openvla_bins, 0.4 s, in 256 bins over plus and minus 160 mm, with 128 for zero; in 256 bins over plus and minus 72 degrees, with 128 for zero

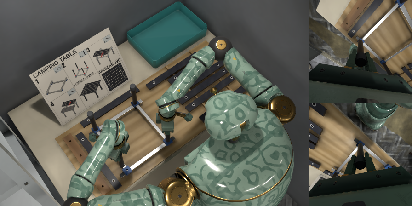R 54 107 1536, 3 50 86, 1 86 -50, 25. L -136 202 1430, 3 51 86, 37 -80 46, 25. Base. Camera 1557, -3 -50 -86

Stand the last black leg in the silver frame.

128 128 128 128 128 128 36 137 123 131 126 93 68 36 128 128 128
